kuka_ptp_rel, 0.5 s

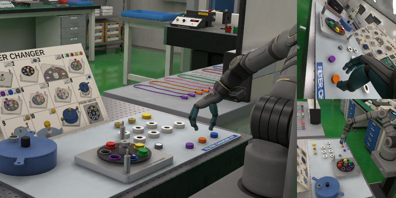R joints 89 48 52 93 1 51 -88, 413 -270 63, 0 0 -100, 78 62 0, 32, tips 13 17 105, 20 62 105, 5 61 105. Torso joints 501. Base. Camera -357 995 537, 60 -76 -26, -78 -63 4

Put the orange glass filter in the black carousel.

PTP_REL {A1 -1.41, A2 3.49, A3 -2.15, A4 1.00, A5 -1.56, A6 -4.50, A7 -1.58}
GRIP(22.5)
SET_thumb({thumb_x -0.1, thumb_y 7.2, thumb_z 0.0})
SET_index({index_x 0.0, index_y -4.2, index_z 0.0})
SET_middle({middle_x 0.0, middle_y -5.1, middle_z 0.0})
